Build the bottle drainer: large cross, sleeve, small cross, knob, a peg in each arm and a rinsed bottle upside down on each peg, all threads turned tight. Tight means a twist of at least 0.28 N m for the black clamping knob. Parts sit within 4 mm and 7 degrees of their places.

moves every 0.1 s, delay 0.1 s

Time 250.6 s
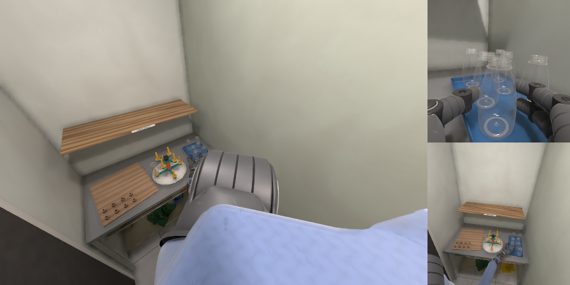C538 R459731492498507600600500502052t500460677i515532678m485538678e505693310 E423538

Rt500510498i500494499m500492499
Ri500494499
Rt500509498i500493498m500492498
hold
Rt500509498
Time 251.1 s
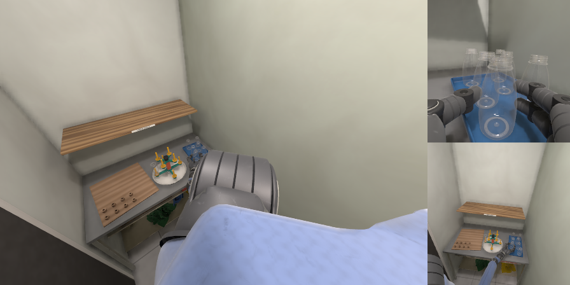C538 R459731492498507600600500502048t500463676i515531678m485536678e505693310 E423538

hold
R501496499
R500488497500499499500
R499480494501498495500
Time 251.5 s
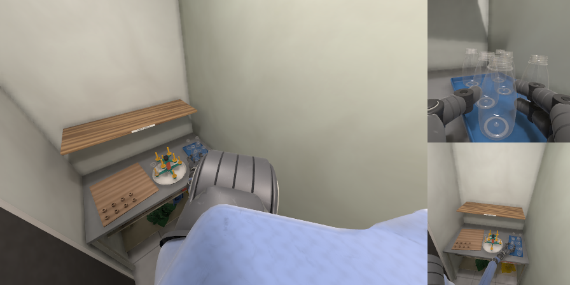C538 R459730492498507600600500502048t500463676i515531678m485536678e505693310 E423538

R496475487503495482500
R492472479504491468500
R491473475506489461500
R490475475509489458500
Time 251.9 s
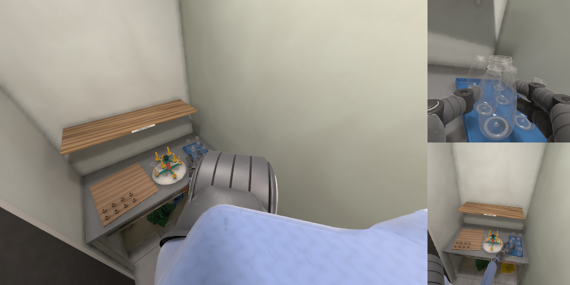C538 R457719486490506599593465512048t500463676i515531677m485536678e523693307 E423538

R490476475511489457500e558487516
R489477475512489458500e559483520
R490477475513489458500
R491477475515489458500
